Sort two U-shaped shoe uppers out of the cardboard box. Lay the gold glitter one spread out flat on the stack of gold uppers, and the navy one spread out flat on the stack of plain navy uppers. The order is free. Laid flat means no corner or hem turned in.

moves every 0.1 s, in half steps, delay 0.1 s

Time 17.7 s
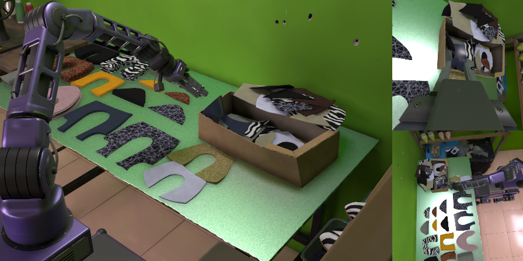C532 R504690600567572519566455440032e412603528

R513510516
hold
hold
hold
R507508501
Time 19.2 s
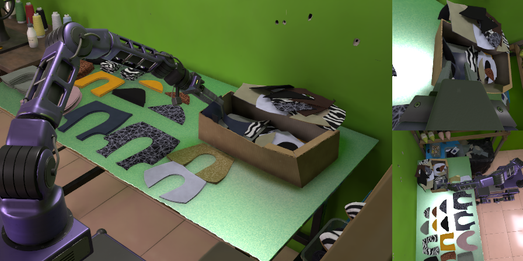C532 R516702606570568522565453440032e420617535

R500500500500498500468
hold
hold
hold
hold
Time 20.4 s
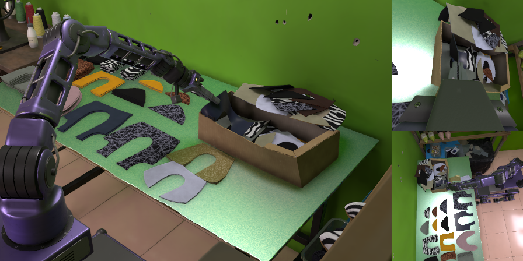C532 R515698605570568523565453440002e419613533

R470420479503500500500
R462416484
R451414493501498501500
R442414498503498503500
R432416503504498501500
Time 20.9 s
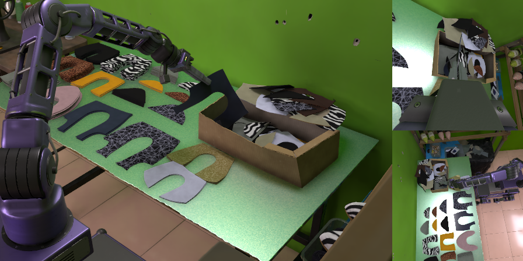C532 R506676601569568525566455440002e411597523

R428422507503498500500
R422426510501498501500
R418432511501498501500
R415438514501500501500
R412442514501500501500
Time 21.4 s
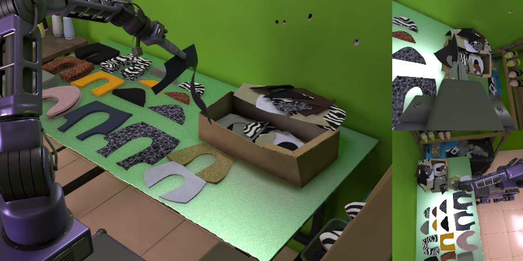C532 R485655602568568529568457440002e401585511

R409450514
R402462515503498500500
R398480517
R397498515501500501500
R395516517
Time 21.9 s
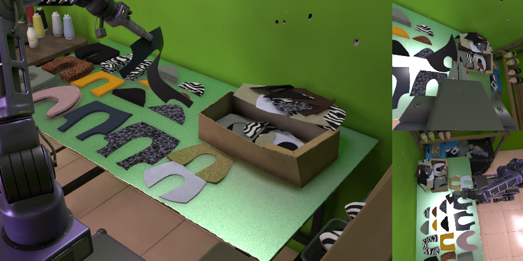C532 R459643606567567531569459440002e391582505

R400528515
R400538515
R404544514501498501500
R414548510
R424548505
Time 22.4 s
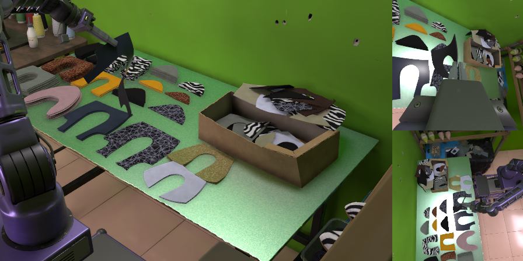C532 R431651610567568531569459440002e379587506

R442540504
R463526503
R482512501
hold
R500500500
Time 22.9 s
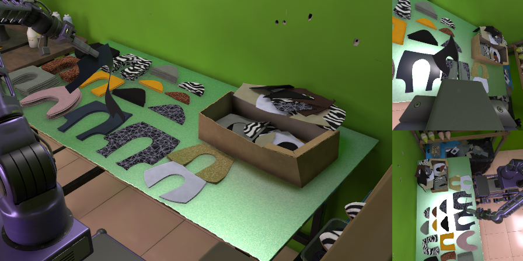C532 R418660611566568531569460440002e373592507

hold
hold
hold
hold
hold
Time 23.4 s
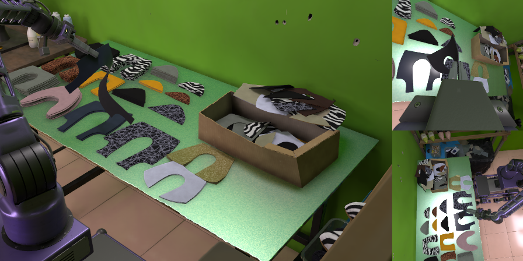C532 R417660611566568531569460440002e373592507

hold
hold
hold
hold
hold
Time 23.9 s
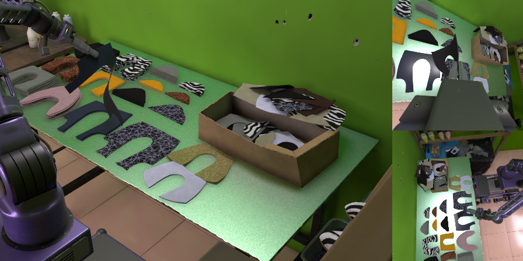C532 R418660611566568531569460440002e373592507

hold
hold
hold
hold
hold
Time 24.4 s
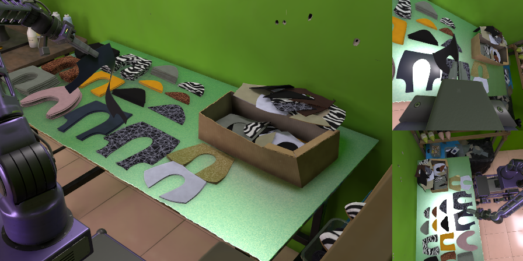C532 R418660611566568531569460440002e373592507

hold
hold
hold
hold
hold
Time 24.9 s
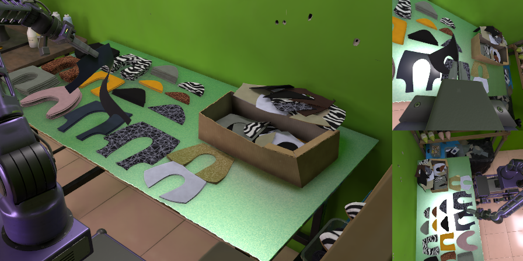C532 R418660611566568531569460440002e373592507

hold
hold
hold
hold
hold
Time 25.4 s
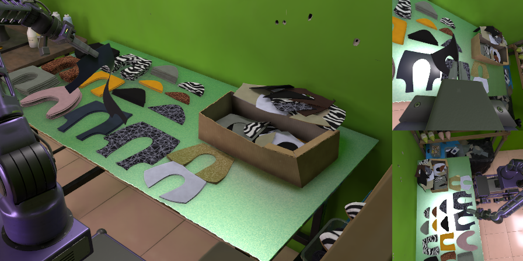C532 R418660611566568531569460440002e373592507

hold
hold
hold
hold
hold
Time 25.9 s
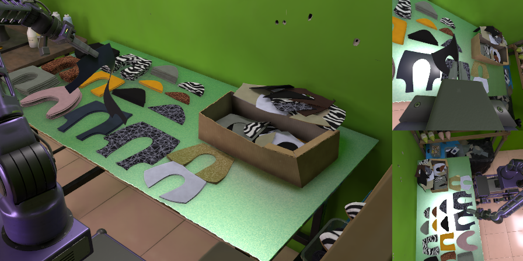C532 R418660611566568531569460440002e373592507

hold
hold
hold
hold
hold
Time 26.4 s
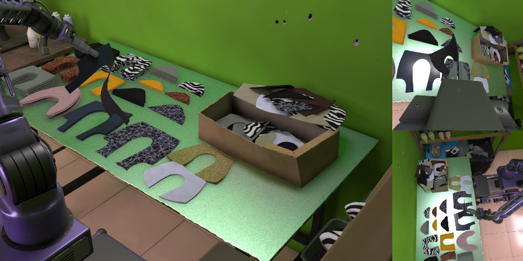C532 R418660611566568531569460440002e373592507

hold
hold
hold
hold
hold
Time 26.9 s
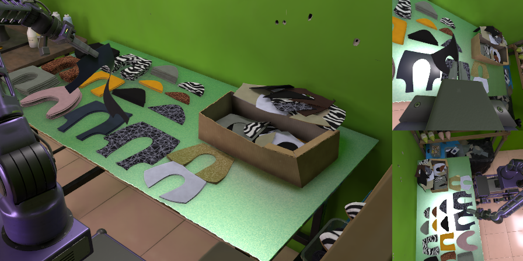C532 R418660611566568531569460440002e373592507

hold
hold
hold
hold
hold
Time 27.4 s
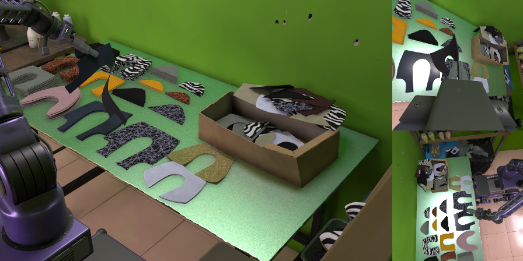C532 R418660611566568531569460440002e373592507

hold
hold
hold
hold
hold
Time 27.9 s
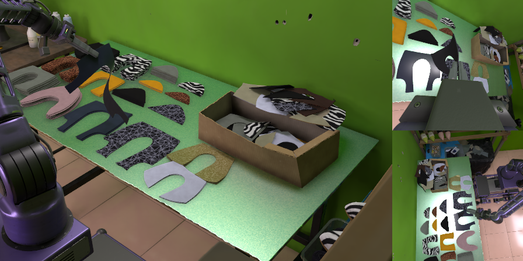C532 R418660611566568531569460440002e373592507

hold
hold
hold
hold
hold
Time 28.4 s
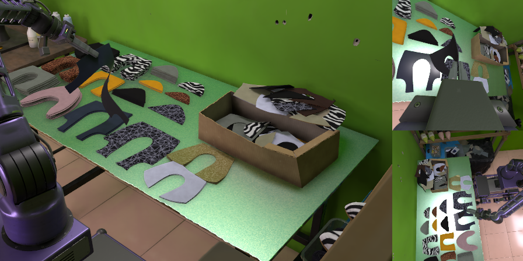C532 R418660611566568531569460440002e373592507

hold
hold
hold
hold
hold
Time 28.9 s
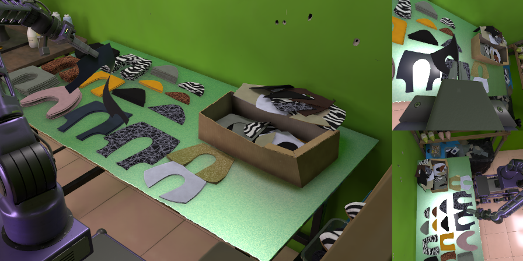C532 R418660611566568531569460440002e373592507

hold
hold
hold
R499502499504498499500
R499504496510496499500
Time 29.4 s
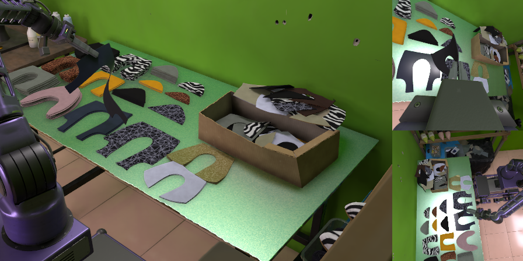C532 R418660611566568532569460440002e372591507

R497504494517494500500
R499506493523492500500
R499508490528490500500
R499510490531490500500e448506459
R496510490530492499500
